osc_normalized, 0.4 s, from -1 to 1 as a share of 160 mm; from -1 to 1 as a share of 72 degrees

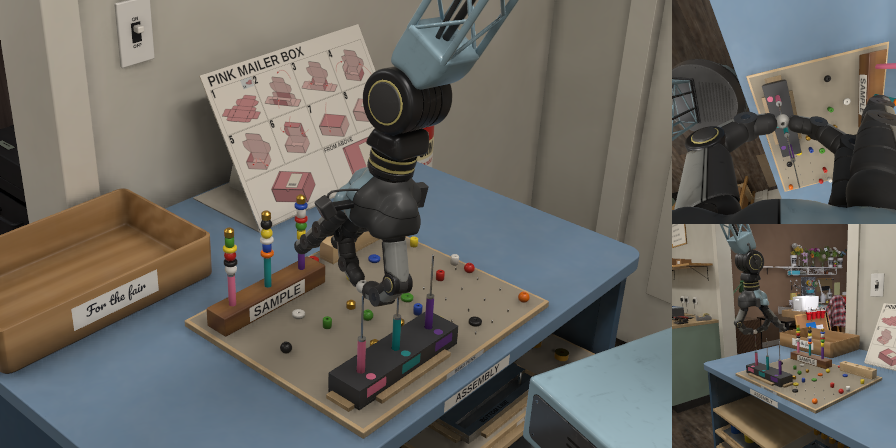R 539 217 184, 8 16 -98, 99 4 9, 13, tips 0 -21 158, 30 113 167, 0 15 160, -30 112 167. Camera -453 796 919, 77 -42 -49, -47 -88 1

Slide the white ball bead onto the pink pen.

[0.000, -0.007, -0.221, 0.000, 0.000, 0.000, 1.00, 0.000, 0.000, 0.000, 0.000, 0.000, 0.000, 0.000, 0.000, 0.000, 0.000, 0.000, 0.000]
